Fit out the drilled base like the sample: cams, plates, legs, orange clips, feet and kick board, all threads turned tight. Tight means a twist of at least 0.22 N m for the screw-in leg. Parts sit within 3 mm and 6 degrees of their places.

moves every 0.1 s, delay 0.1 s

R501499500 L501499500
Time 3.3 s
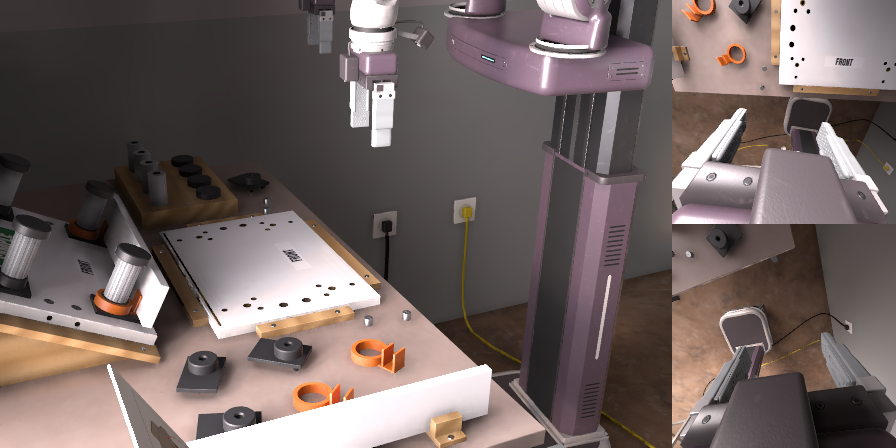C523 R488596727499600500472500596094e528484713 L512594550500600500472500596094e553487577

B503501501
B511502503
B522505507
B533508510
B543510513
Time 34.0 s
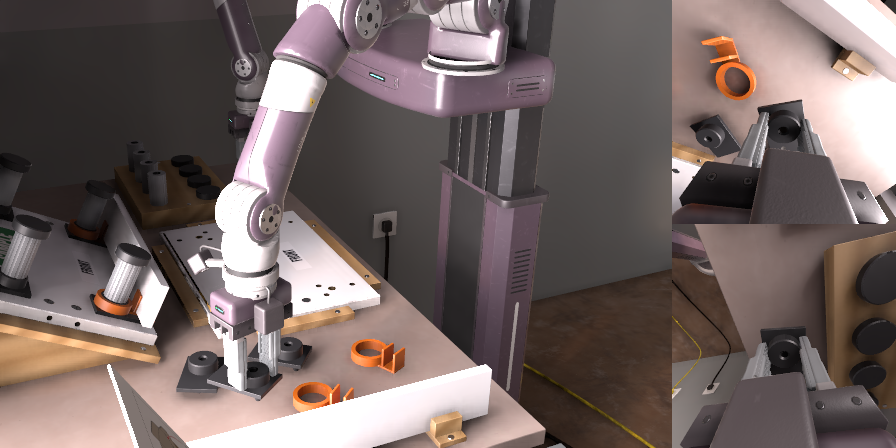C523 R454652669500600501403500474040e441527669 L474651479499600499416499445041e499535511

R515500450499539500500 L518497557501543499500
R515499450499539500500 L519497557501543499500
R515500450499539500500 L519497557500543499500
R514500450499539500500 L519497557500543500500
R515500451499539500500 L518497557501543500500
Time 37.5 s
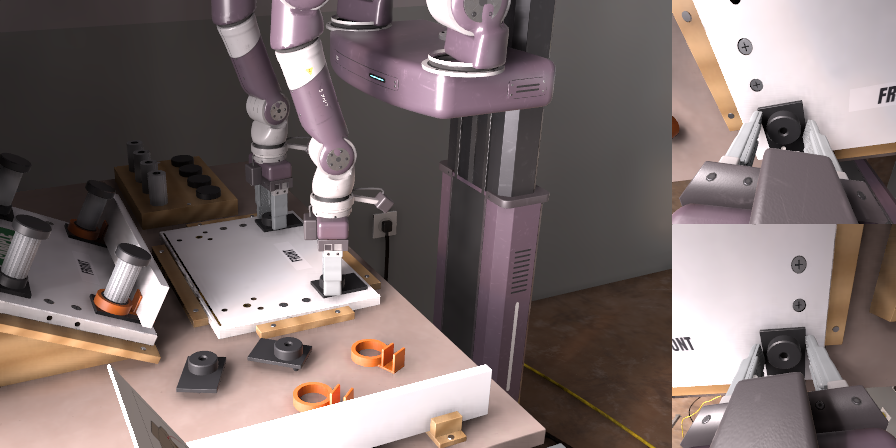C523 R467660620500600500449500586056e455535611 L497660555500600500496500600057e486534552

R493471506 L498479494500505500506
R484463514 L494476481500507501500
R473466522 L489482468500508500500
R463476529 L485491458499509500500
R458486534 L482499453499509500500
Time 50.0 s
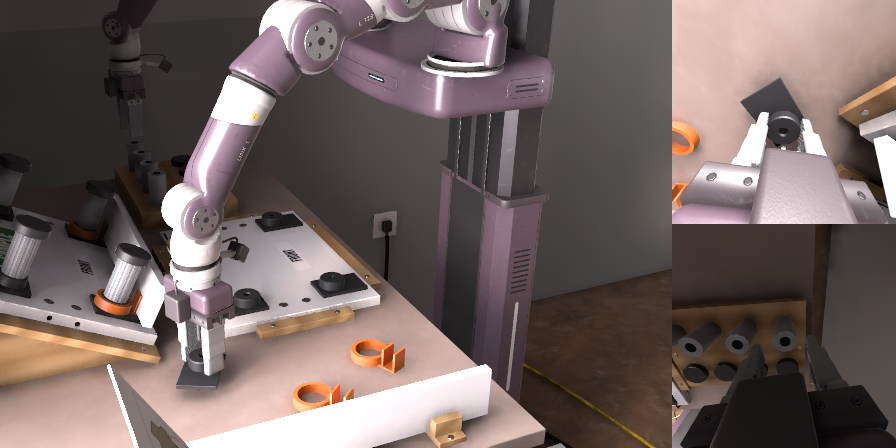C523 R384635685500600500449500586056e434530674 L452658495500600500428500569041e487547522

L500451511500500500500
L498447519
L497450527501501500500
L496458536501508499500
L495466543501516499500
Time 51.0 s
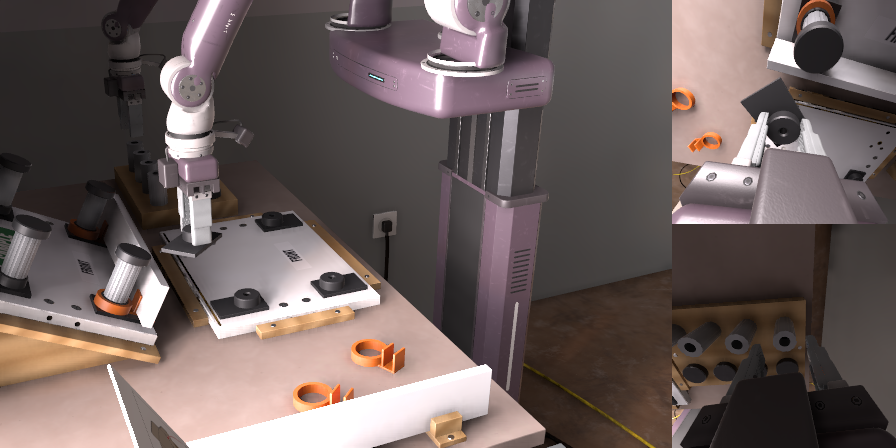C523 R384635685500600500449500586056e434530674 L446627533500600499459501591041e484512547

L492501557501517500500
L492502556501517500500
L493502556501516500500
L493502557501516500500
L493502557500517500500
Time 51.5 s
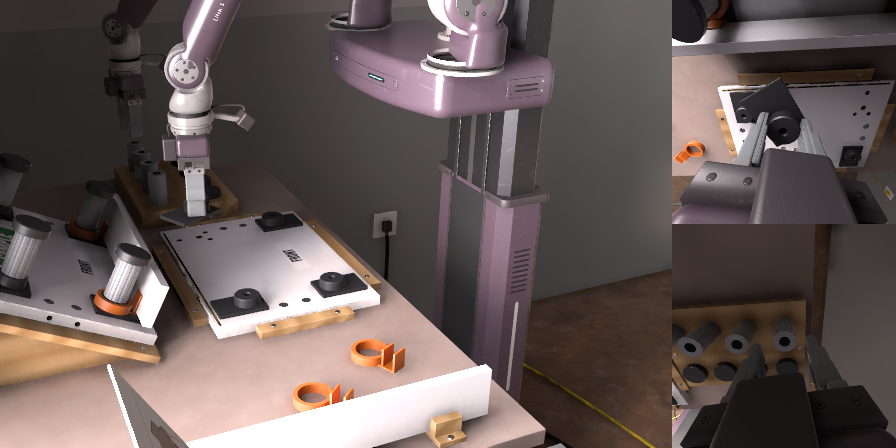C523 R384635685500600500449500586056e434530674 L441628562500600499487501599041e480513565

L493503556500517500500
L492503556501517500500
L492505556501517500500
L493510554501518500500
L494521550501517501500
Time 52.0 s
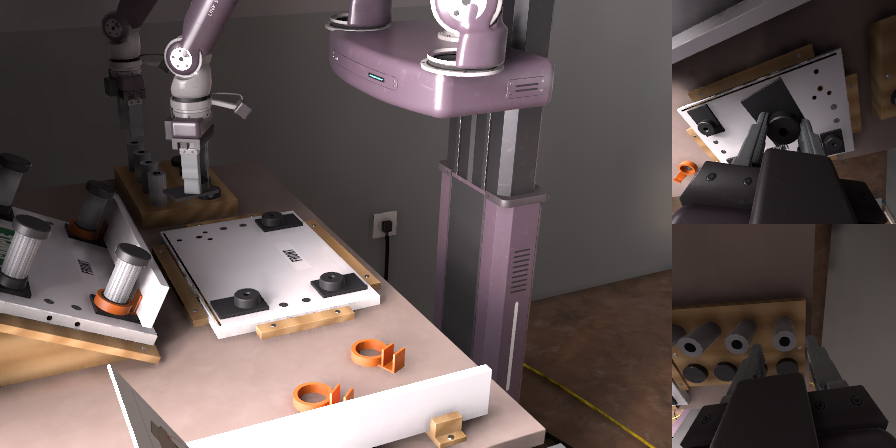C523 R384635685500600500449500586056e434530674 L436631591501600499518501598041e478518583

L494531543501515501500
L496540531501509501500
L498543519
L501536509
L501523503
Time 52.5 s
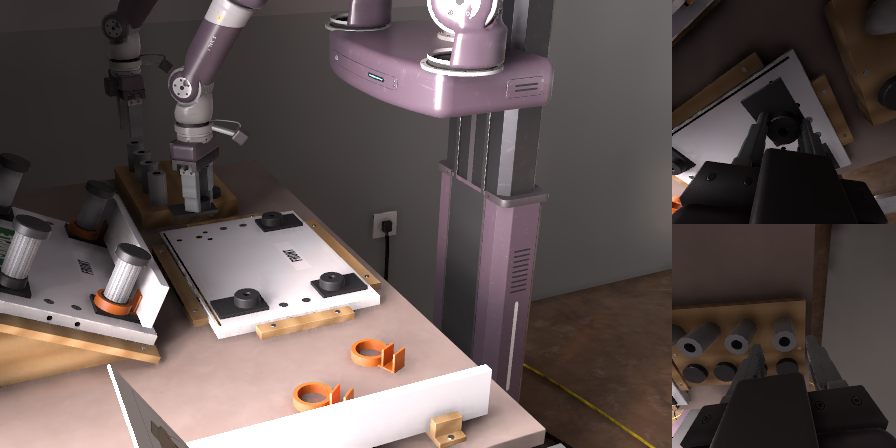C523 R384635685500600500449500586056e434530674 L434649605500600499531500595041e476538593

L502511501
L501503500
hold
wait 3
L502499499
L502499498
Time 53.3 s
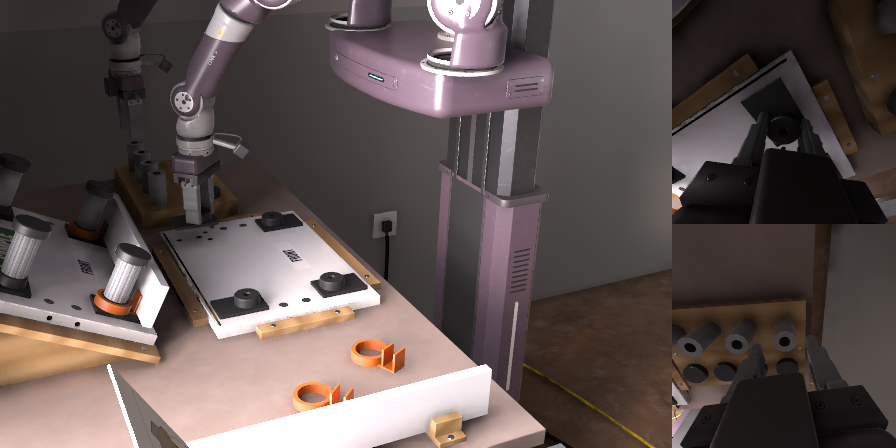C523 R384635685500600500449500586056e434530674 L434653606500600500531500595041e476540593

hold
hold
hold
L499504499
L498508498500499500500
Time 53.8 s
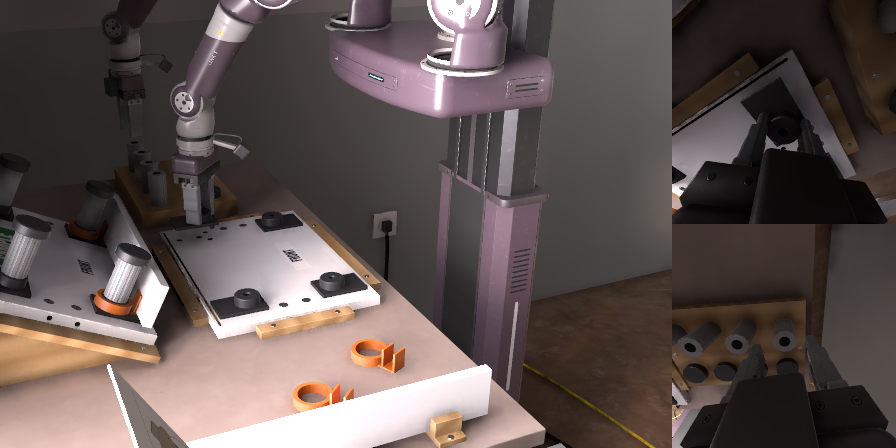C523 R384635685500600500449500586056e434530674 L434653605500600500531500595041e475541593

L498510498
L499509499
L500508499
L501508499
L502508499
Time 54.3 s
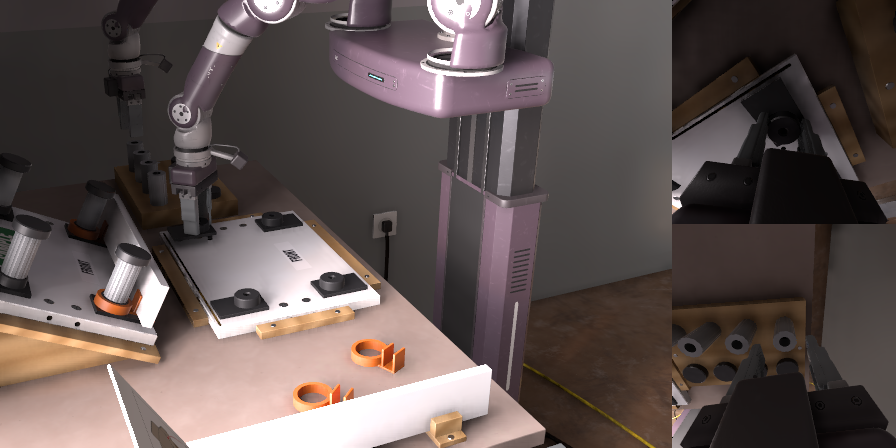C523 R384635685500600500449500586056e434530674 L433659605500600500530500595041e475547592

L501507500
L501504500
hold
hold
L502500499500500500516
hold
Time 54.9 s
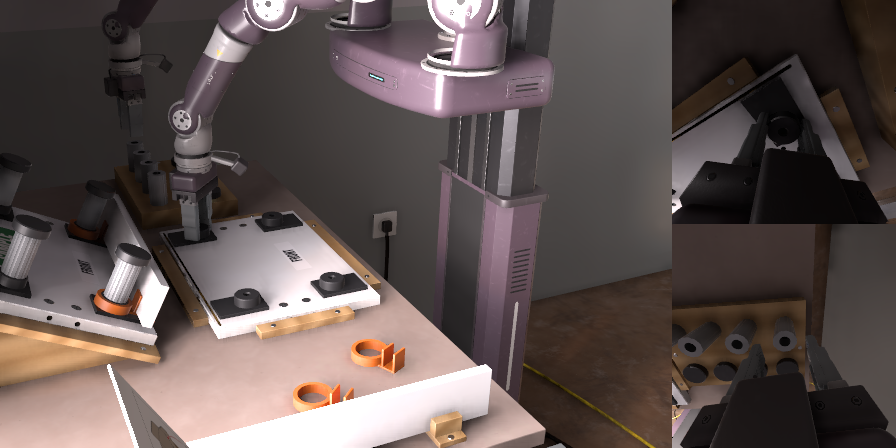C523 R384635685500600500449500586056e434530674 L433661605500600500530500595041e475549592

hold
hold
L501495499500495500500
L501484499500487500500
L505474493500476500500
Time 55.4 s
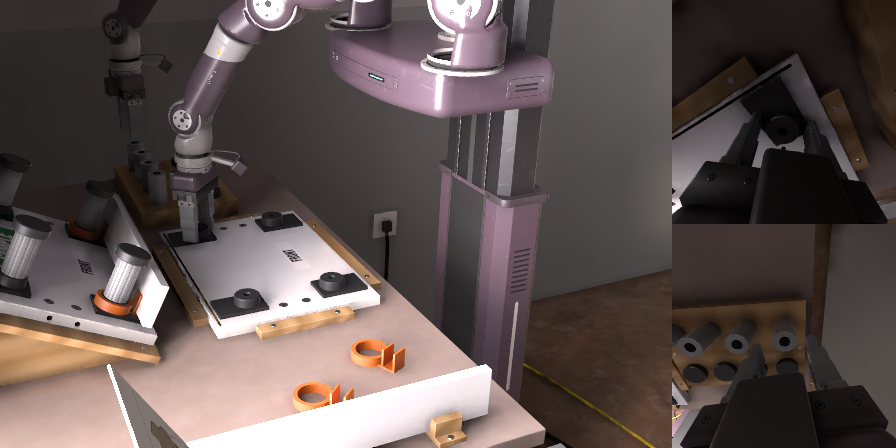C523 R384635685500600500449500586056e434530674 L433659605500600500525500597057e475547592

L514471480500463500500
L522475467500455500500
L528482458500454500500
L531487454500455500500
L532489453500455499500
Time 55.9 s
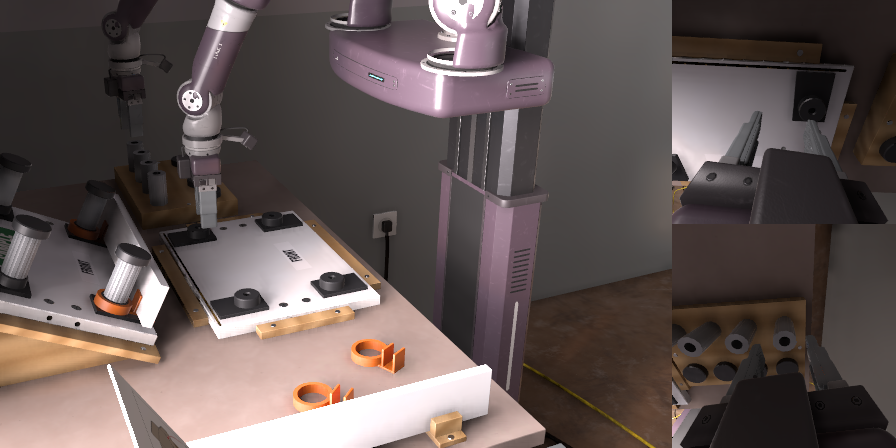C523 R384635685500600500449500586056e434530674 L442648591499600500457500590057e477528582

L532489452500455499500
L532489452500455499500
L532490452499455500500
L531490452499455500500
L532489452500455499500
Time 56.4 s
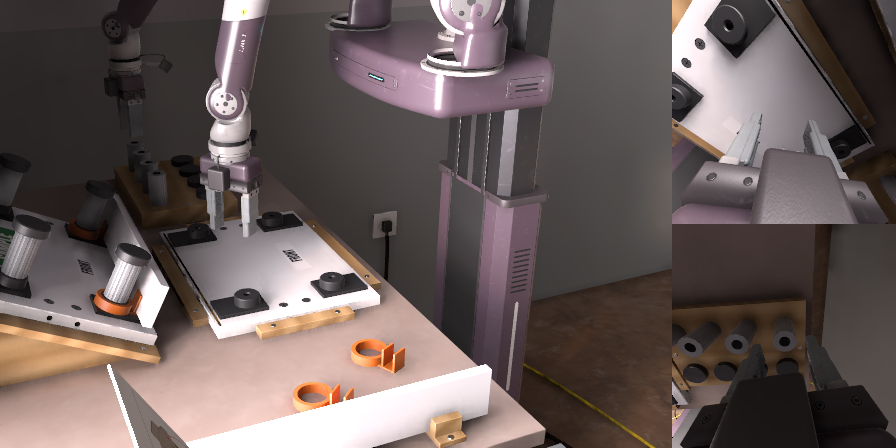C523 R384635685500600500449500586056e434530674 L458643566499600500405499531057e481518565

L532489452500455499500
L532490452499452499500
L531490452499450500500
L532490452500449500500
L532489452500448500500
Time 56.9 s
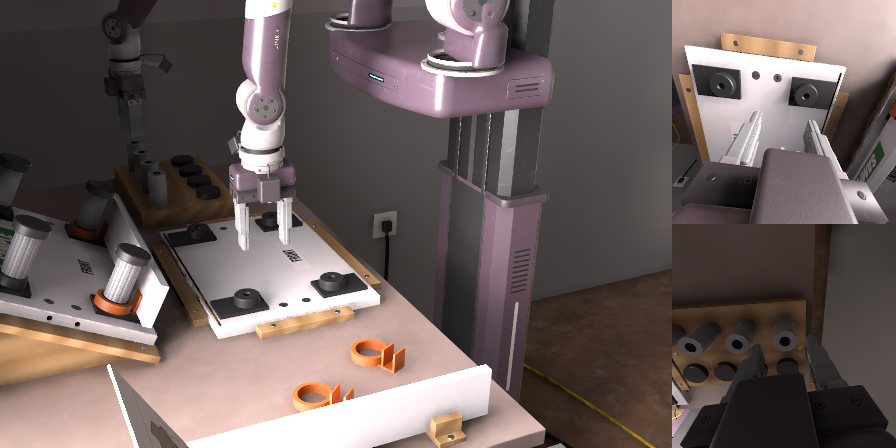C523 R384635685500600500449500586056e434530674 L473637542500600500414500449057e490512545

Re499501500 L532489452500448499500e527491466
L532490452499448499500
L532490452499448499500
L532489451500448500500
L531489452500449500500
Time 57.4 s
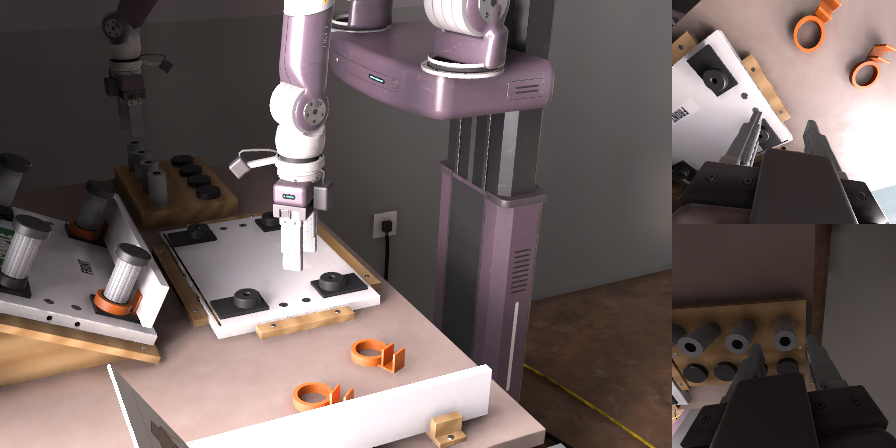C523 R384635685500600500449500586056e434530674 L489632517500600500490500400057e505507528

L530490455499452499500
L525492462499459499500
L518495473499471499500
L511497485500484499500
hold
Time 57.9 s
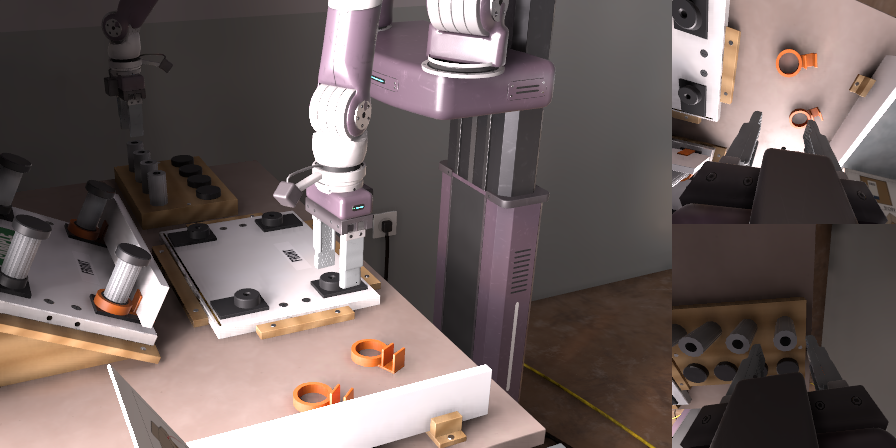C523 R384635685500600500449500586056e434530674 L501628499500600500557500418057e515506519

L501499498499499500500
hold
hold
R502508501
R502519502
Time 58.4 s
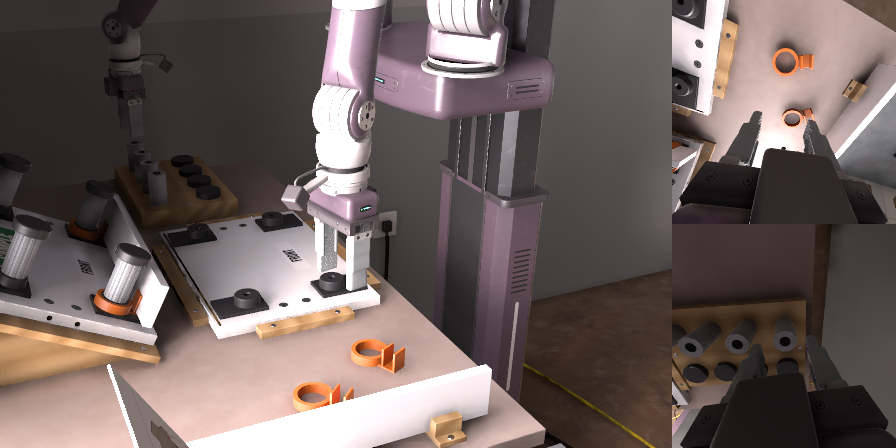C523 R384635685500600500449500586056e434531674 L501628498500600500559500419057e515506519

R502527502 L501499500
R502530501 L501499500
R502525500
R501516500
R501507500
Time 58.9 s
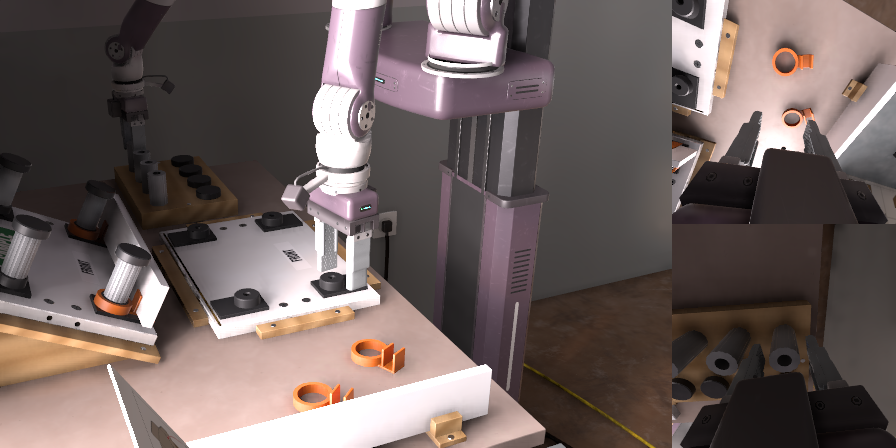C523 R385649686500600500449500586056e433543675 L501628498500600500559500419057e515506519

hold
R501499500
hold
R501499500500500500460
R501499500500500500460
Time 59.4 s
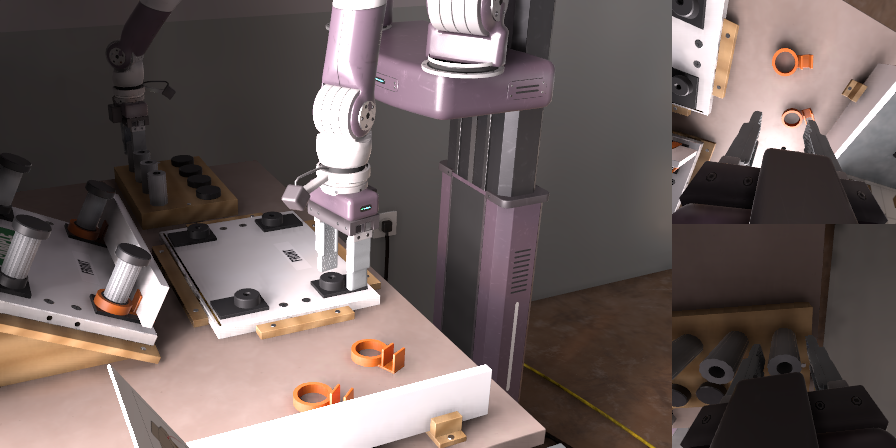C523 R385650686500600500449500586051e433543675 L501628498500600500559500419057e515506519

R501499500500500500460
R501499500500500500490
R501499500500500500490
R501499500500500500490
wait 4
R501488500
R501475500
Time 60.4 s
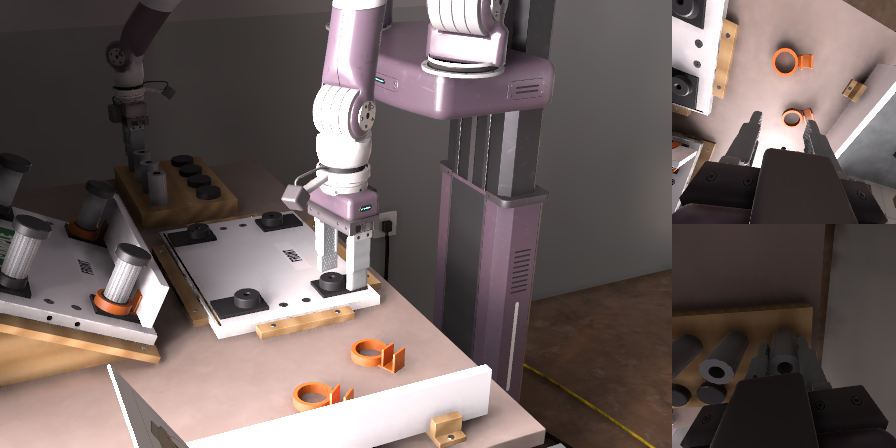C523 R385649686500600500449500586035e433542675 L501628498500600500559500419057e515506519

R501460500500498500500
R502451499500495500500
R505446496500493500500
R510449489500492499500
R521466476500492499500
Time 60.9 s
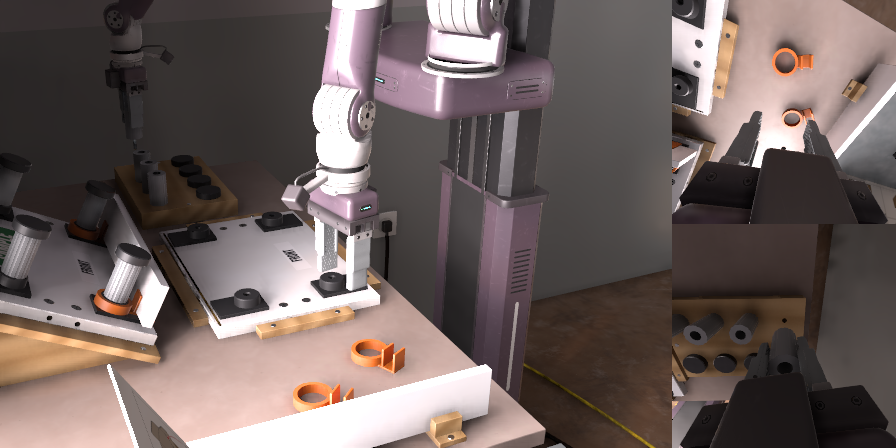C523 R386625684499600501442499581035e437520673 L501628498500600500559500419057e515506519

R532486464499492499500
R538499457499492499500
R539502455500492499500
R540504456500492500500
R540504456499492500500
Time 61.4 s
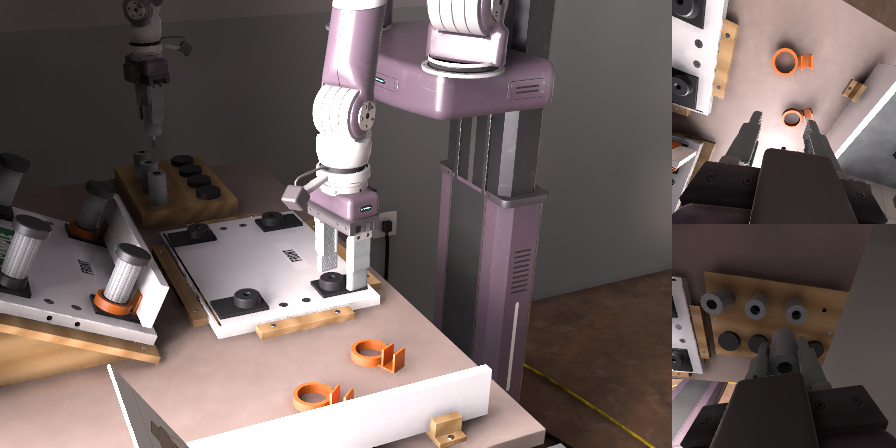C523 R404623663499600501431499572035e442507660 L501628498500600500559500419057e515506519

R539504456499493499500
R539504456499493499500
R539504457499492499500
R538504457500492500500
R538504456500492500500
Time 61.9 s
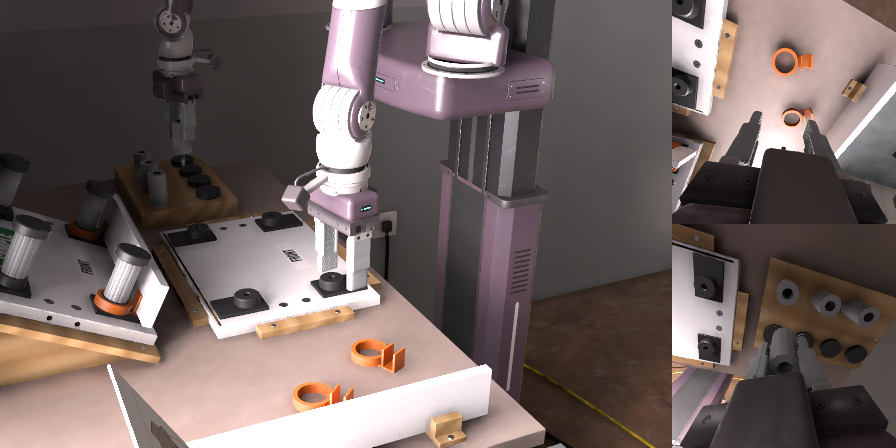C523 R423626640500600501422499562035e447503644 L501628498500600500559500419057e515506519

R539504456499493500500
R539505456499493499500
R539505457499492499500
R539505457499492499500
R538504457499493500500
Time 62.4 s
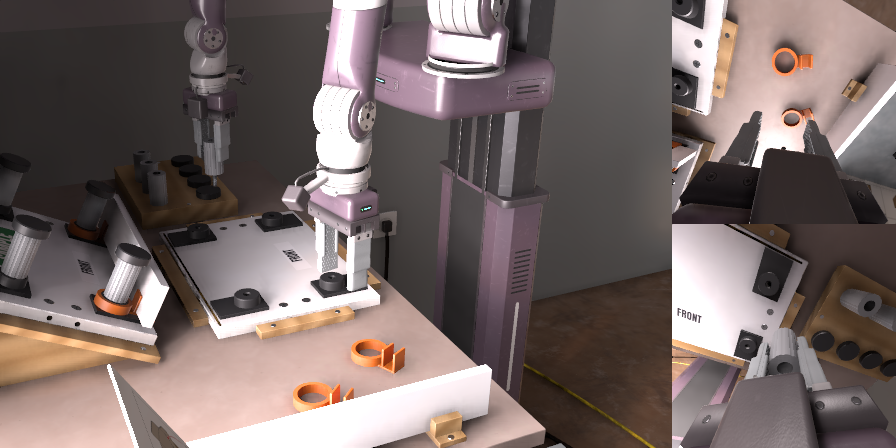C523 R441628619500600501415499552035e454503629 L501628498500600500559500419057e515506519

R538504457500493500500
R538505457500492500500
R538505457500492500500
R538505457499493500500
R539505457499493499500
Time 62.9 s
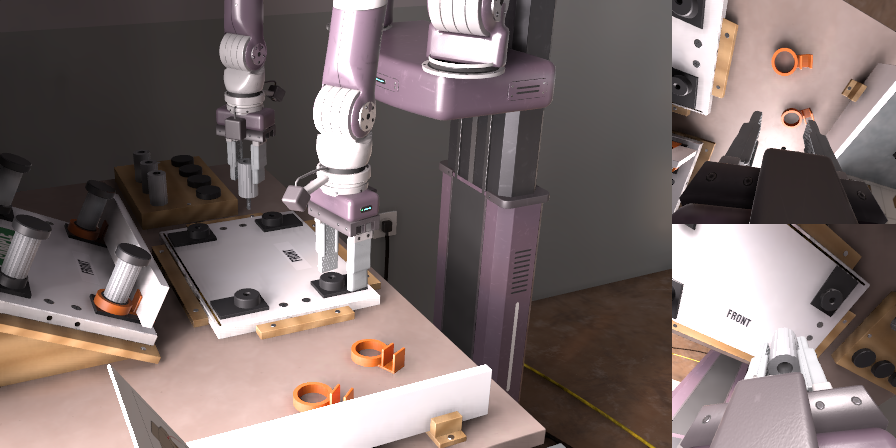C523 R462631594499600501408499539035e471505606 L501628498500600500559500419057e515506519

R538505458499492499500
R538505458500492499500
R538505456499493500500
R538505456499493500500
R538504457499492499500
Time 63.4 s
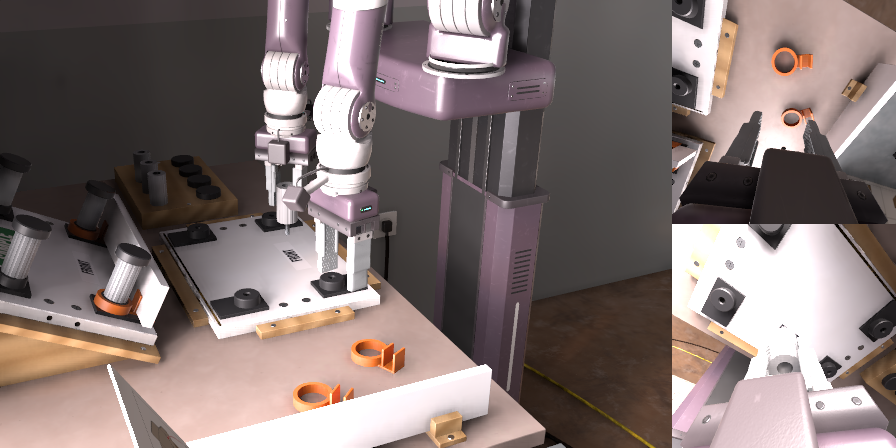C523 R481634571499600501404499527035e488510592 L501628498500600500559500419057e515506519

R537504459499493499500
R533504462499494499500
R526503470499495500500
R517502481499496500500
R508500491
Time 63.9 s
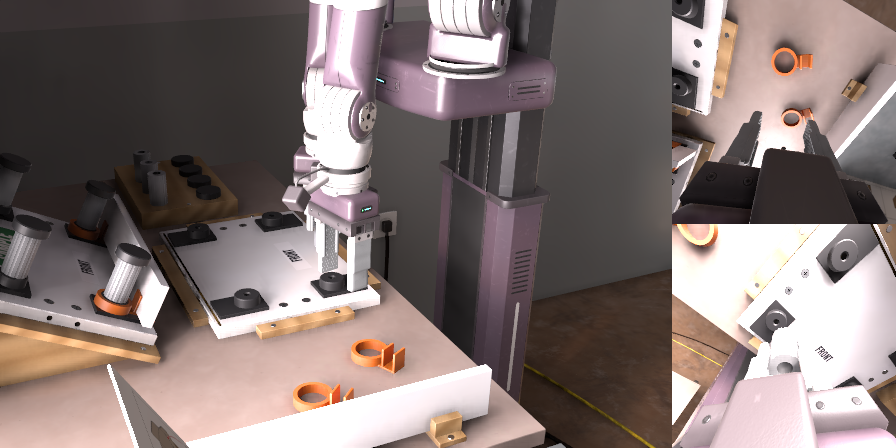C523 R496636554499600500401499516035e500516585 L501628498500600500559500419057e515506519

hold
hold
hold
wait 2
R501500502
hold
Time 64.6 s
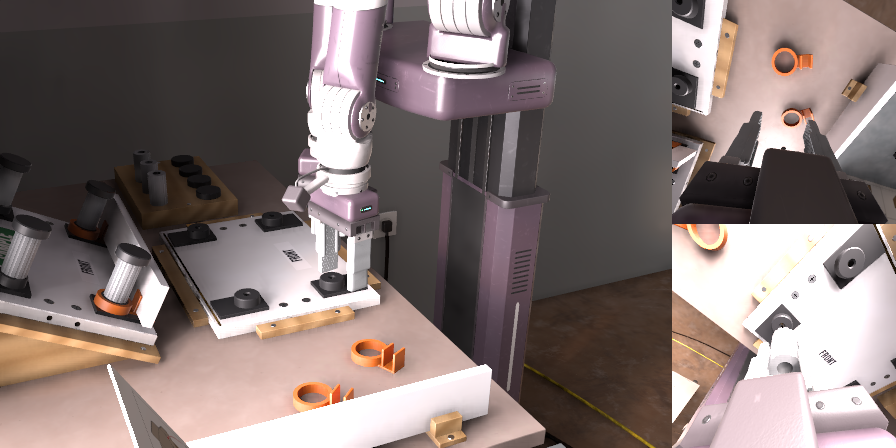C523 R497636553500600500401500516035e500516585 L501628498500600500559500419057e515506519

R500499502
hold
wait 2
R502505501
R503511501
R503513502
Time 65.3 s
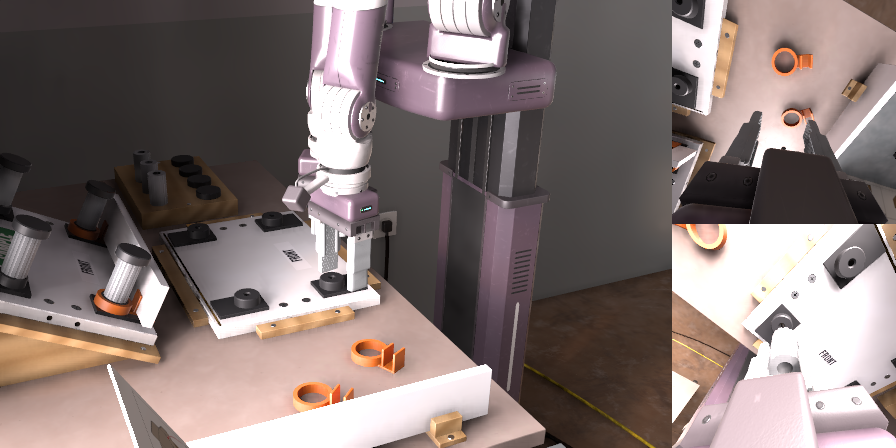C523 R497637553500600500401500516035e501518584 L501628498500600500559500419057e515506519

R502511501
R501509501
R501508501
R500510501
R500513502
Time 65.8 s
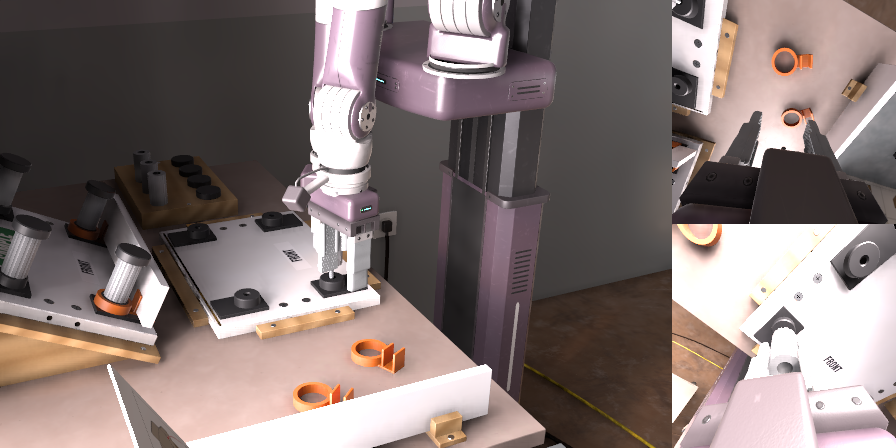C523 R498643553500600500401500516035e501523582 L501628498500600500559500419057e515506519

R500513502
R501511501
R501506501
hold
hold
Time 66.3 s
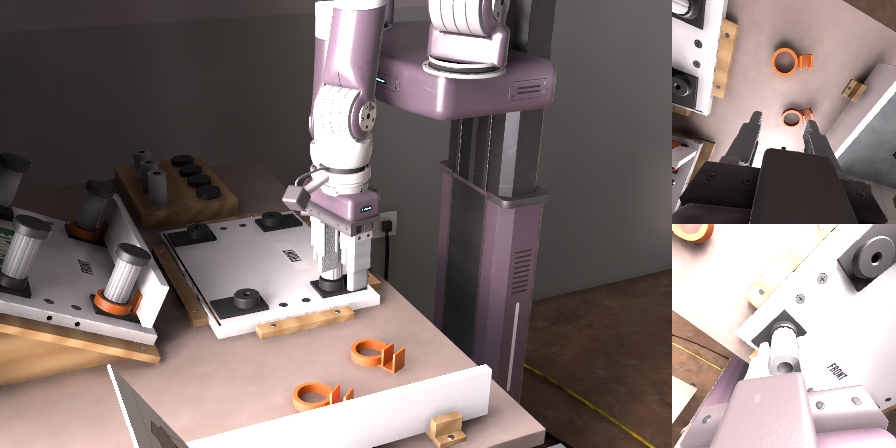C523 R498648553500600500401500516035e501527581 L501628498500600500559500419057e515506519

R500503501500500500517
hold
hold
hold
R501496502
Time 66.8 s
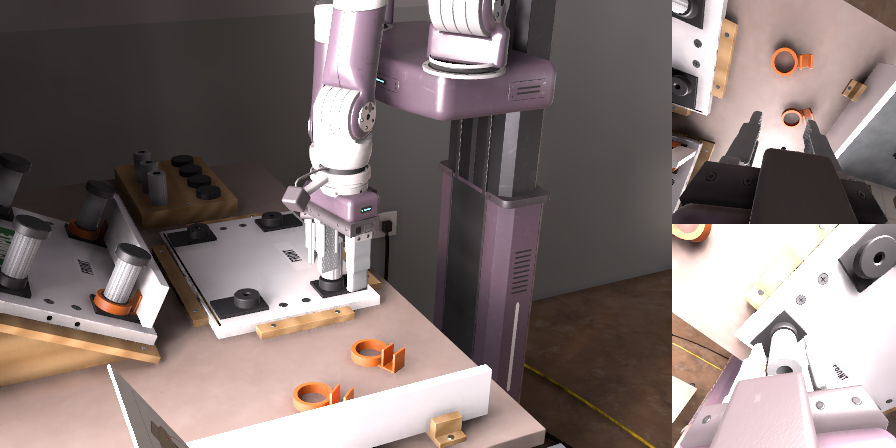C523 R498649553500600500401500516052e500528581 L501628498500600500559500419057e515506519

R501487502
R500475501500501500500
R499459503500502500500
R495451507500502500504
R482461519500503500500
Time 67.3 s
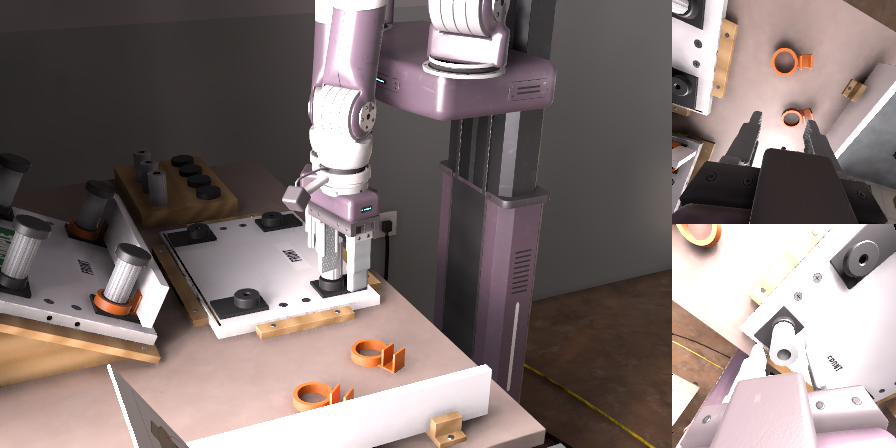C523 R497637554500600500402500518052e500514586 L501628498500600500559500419057e515506519

R469478532501503500500
R462492541501503500500
R459499543
R459502543500502500500
R460502544501502500500
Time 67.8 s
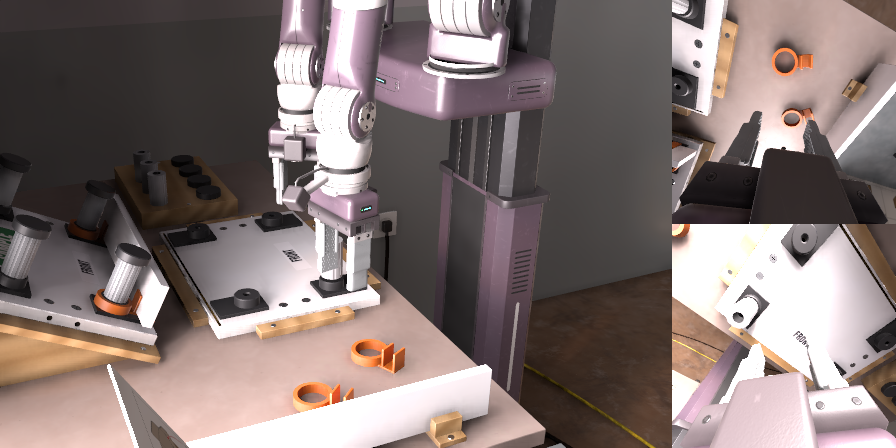C523 R480629571500600500402500522056e486506595 L501628498500600500559500419057e515506519

R460503544501503500500e463498518
R459503543e462499520
R458503544500502501500e462500524 Le499500499
R459503544500503501500
R459502544
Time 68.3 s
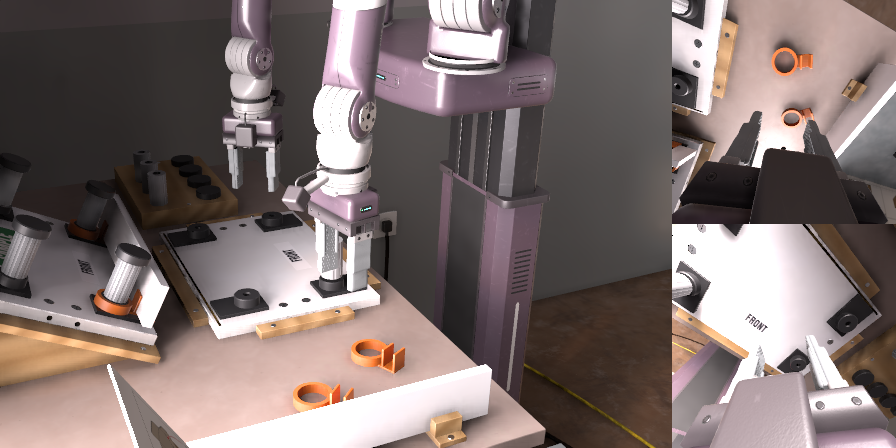C523 R458631592500600500403501526056e466506607 L501628498500600500559500419057e514505518

R459503544501502501500
R459503543501502501500
R458503543500503500500
R458503543
R458502543501502501500
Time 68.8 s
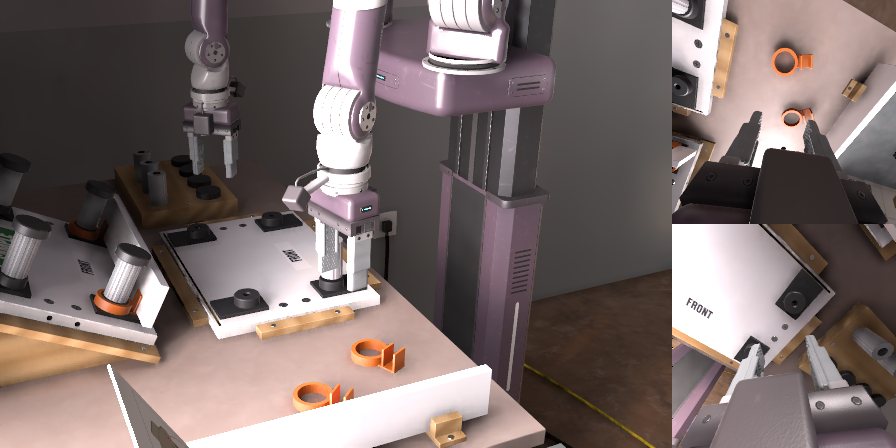C523 R437632614501600499405501530056e450508626 L501628498500600500559500419057e514505518

R458503544501502501500
R459503544501503501500
R458503544
R459503543501502501500
R460503542500502500500
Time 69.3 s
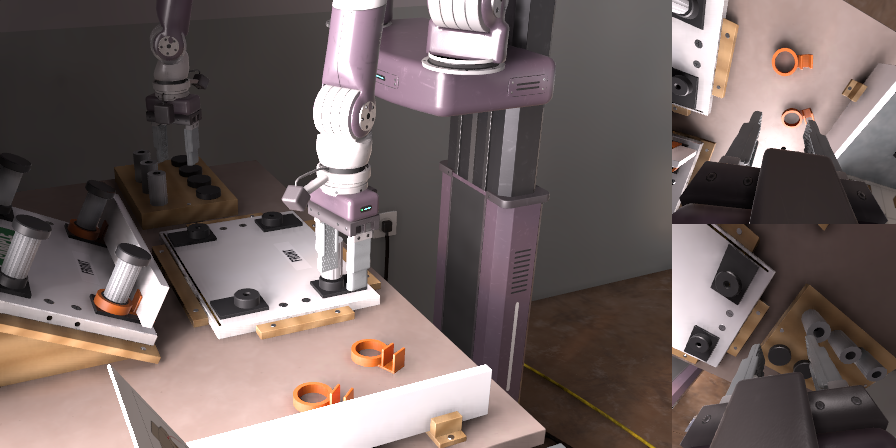C523 R415634636500600500406500533056e441513644 L501628498500600500559500419057e515505518

R463502539500502500500
R472501530501502501500
R482501519
R491500510
hold
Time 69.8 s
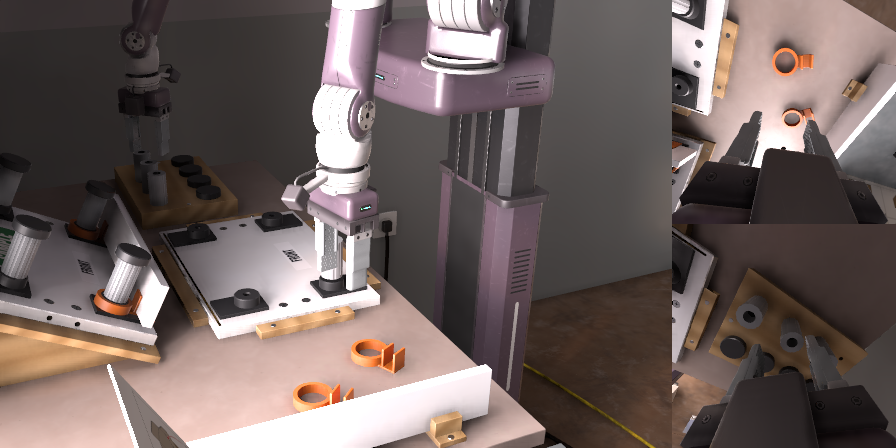C523 R400635651500600500407500536056e437518653 L501628498500600500559500419057e515505518

hold
hold
R501510502
R500520504
R500528504
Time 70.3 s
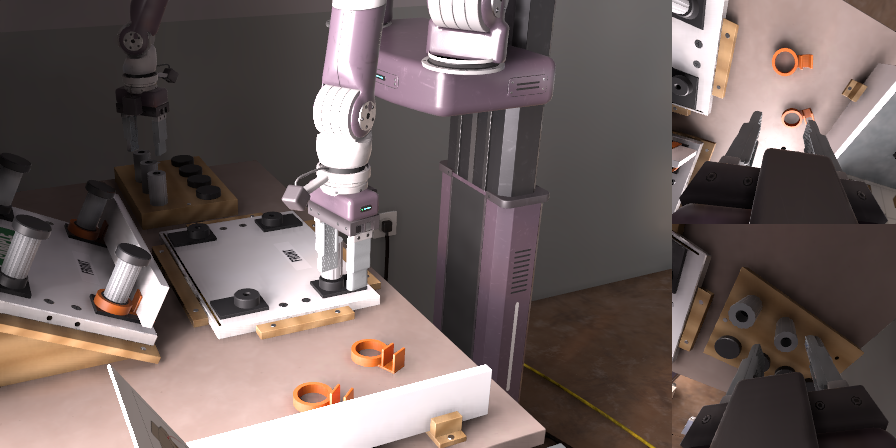C523 R400638652500600500407500536056e436522654 L501628498500600500559500419057e514505518

R500530503
R502525501
R502517500
R501508500
hold
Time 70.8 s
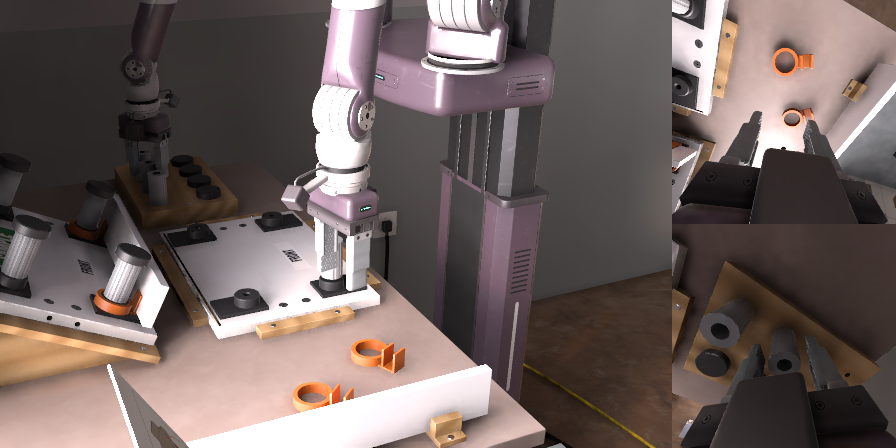C523 R400650652500600500407500536056e434532654 L501628498500600500559500419057e515505518

hold
R501499500500500500460
R501499500500500500460
R501499500500500500460
R501499501500500500490
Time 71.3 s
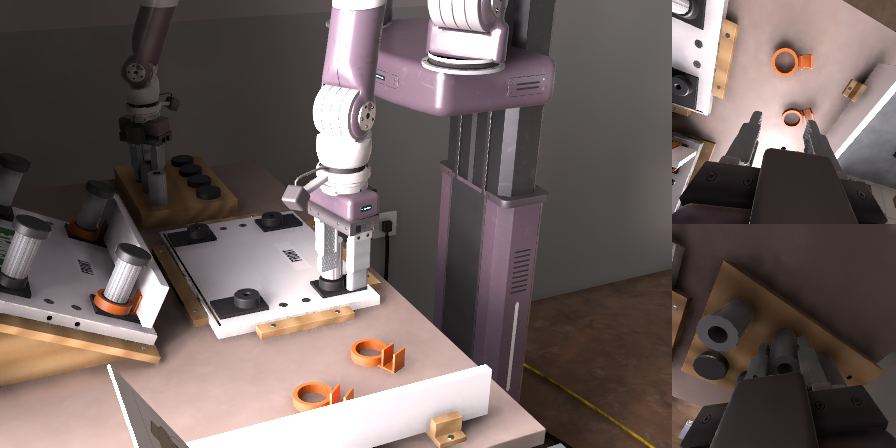C523 R400650653500600501407500536036e434532654 L501628498500600500559500419057e514505518

R501499501500500500490
R501499501500500500490
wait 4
R500487500
R500474500
R501460499
R504451496
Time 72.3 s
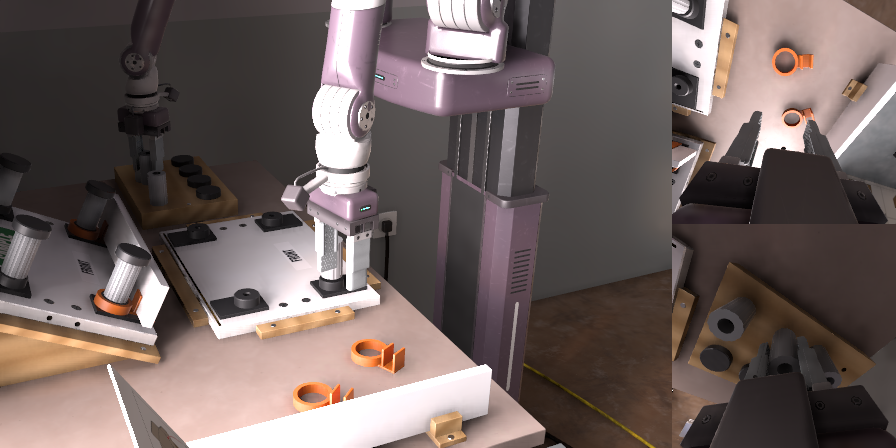C523 R400641652500600501407499536036e435523654 L501628498500600500559500419057e514505518

R508446488
R513449479
R519459467
R524472458
R528487452
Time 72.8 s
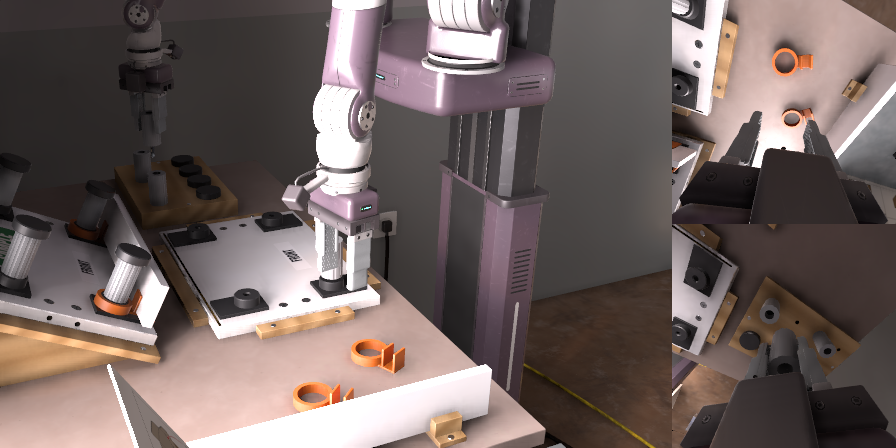C523 R407619639499600501407499536036e445503645 L501628498500600500559500419057e514505518

R530498450
R530506449
R529508449
R530510449
R530510450
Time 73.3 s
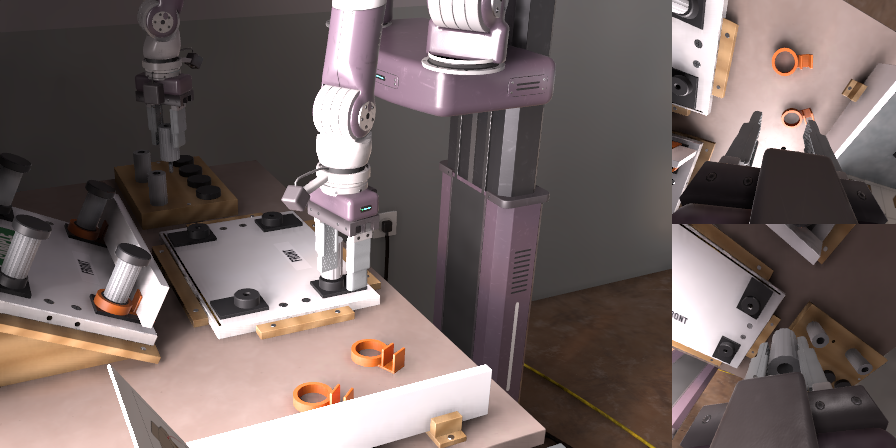C523 R422621613500600501407499536036e452502627 L501628498500600500559500419057e514505519

R530509450
R530509449
R530510449
R530510449
R530509449499500500500
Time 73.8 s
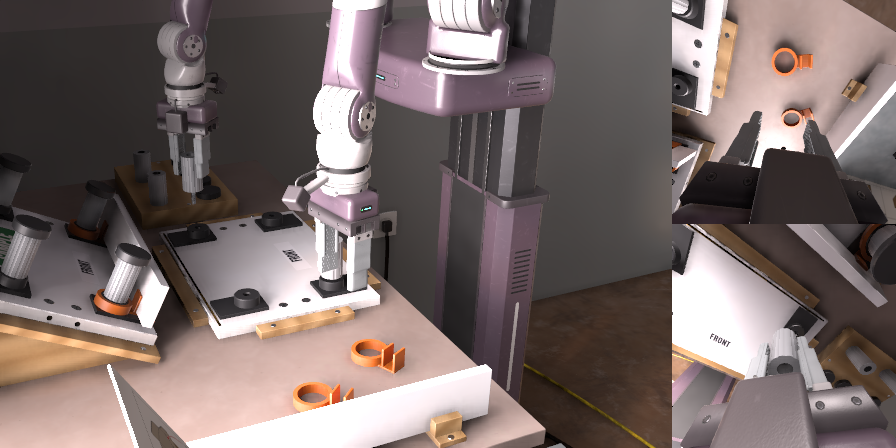C523 R437626586500600501407500536036e461508609 L501628498500600500559500419057e514505519

R530509449
R530510450
R530510450
R529509449
R529510449
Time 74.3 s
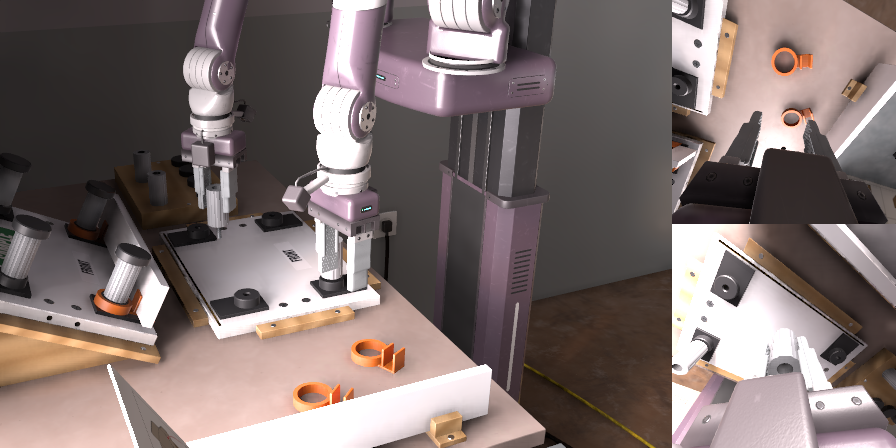C523 R452631560500600501407500536036e472517593 L501628498500600500559500419057e514505519

R528509451
R527509455
R521506466499500500500
R514504478
R507501490
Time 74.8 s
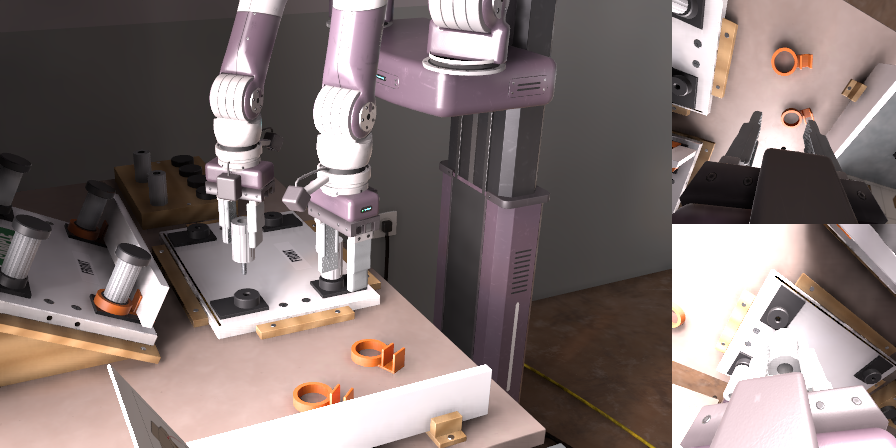C523 R463635539500600501407500536036e481528584 L501628498500600500559500419057e514505519

hold
hold
R500499501
R500500501
R499506500
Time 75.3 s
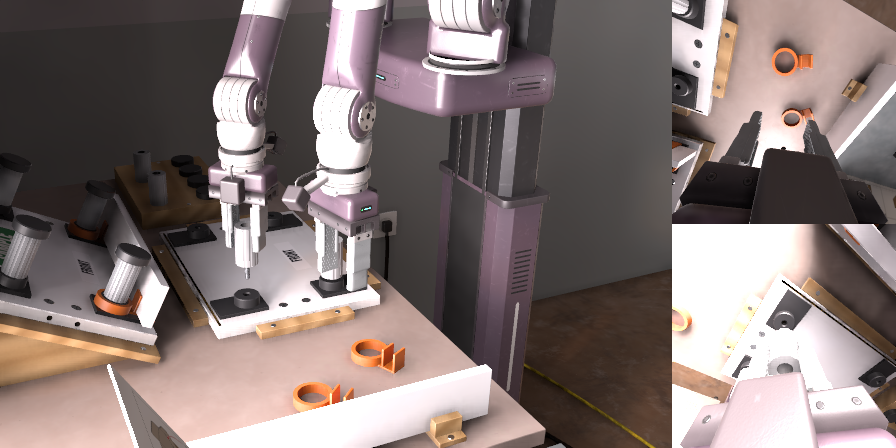C523 R464636538500600500407500536036e481529584 L501628498500600500559500419057e514505519

R498511499
R499512500
R499511501
R500509501
R500508501
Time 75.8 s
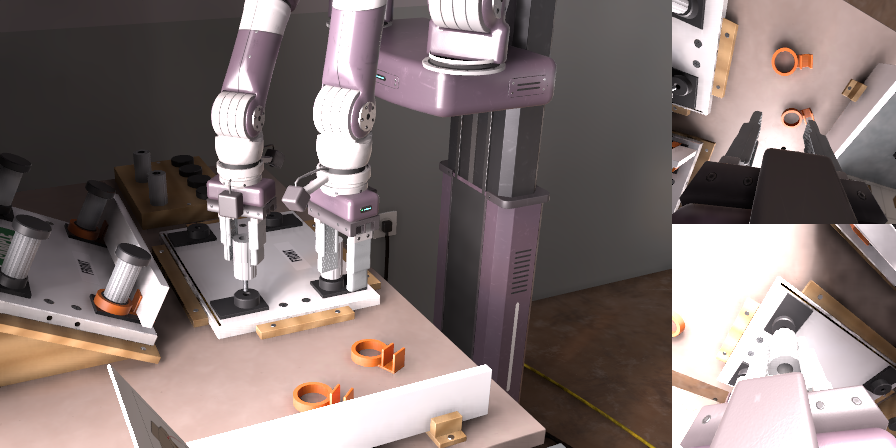C523 R463642538500600500407500536036e480535583 L501628498500600500559500419057e514505519

R501510501
R501513502
R501513501
R500511501
hold
